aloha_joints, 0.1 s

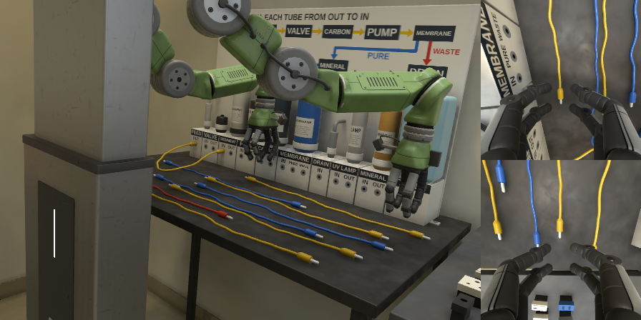R joints 36 -20 62 53 41 -118 2, 395 -420 89, 0 3 -100, 100 4 0, 28, tips 19 -22 146, 18 22 147, -18 22 147, -18 -22 147. L joints -16 10 17 77 135 128 142, 504 65 91, 0 -2 -100, -99 14 0, 28, tips 18 22 146, 18 -22 147, -18 -22 147, -18 22 147. Torso joints 844. Base. Camera -514 -713 351, 75 63 -21, 66 -75 9
[-0.283, 0.168, 0.293, 1.336, 2.364, 2.241, 2.486, 0.22, 0.018, 0.022, 0.146, 0.018, -0.022, 0.147, -0.018, -0.022, 0.147, -0.018, 0.022, 0.147, 0.627, -0.357, 1.085, 0.932, 0.720, -2.062, 0.033, 0.23, 0.019, -0.022, 0.146, 0.018, 0.022, 0.147, -0.018, 0.022, 0.147, -0.018, -0.022, 0.147, 0.844, 0.000, 0.000, 0.000]

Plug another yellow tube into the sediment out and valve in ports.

[-0.285, 0.171, 0.286, 1.332, 2.370, 2.230, 2.503, 0.23, 0.018, 0.022, 0.146, 0.018, -0.023, 0.147, -0.018, -0.023, 0.147, -0.018, 0.021, 0.147, 0.624, -0.339, 1.075, 0.920, 0.717, -2.056, 0.032, 0.23, 0.019, -0.023, 0.147, 0.018, 0.023, 0.147, -0.018, 0.023, 0.147, -0.018, -0.022, 0.147, 0.844, 0.000, 0.000, 0.000]
